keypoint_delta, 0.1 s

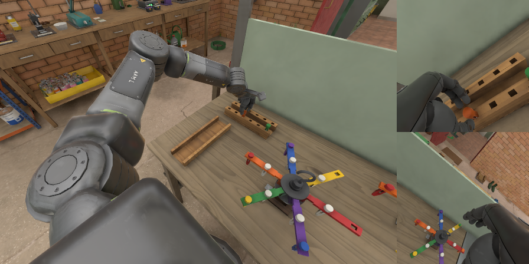R 493 76 10, 0 100 0, 71 0 71, 96, tips 15 -12 123, 21 106 124, 4 106 125, -13 107 122, -28 104 102. L 209 506 571, 0 100 0, -70 0 -71, 25, tips 15 -27 124, 24 -66 125, 6 -67 125, -10 -40 66, -21 -39 60. Base. Head 45 48. Camera 586, -1 76 65, 100 2 0

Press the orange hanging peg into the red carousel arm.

R500500500 L500502500506500505495500494t500497500i500503500m500505500r500500500l500500500 B500500500 E499500
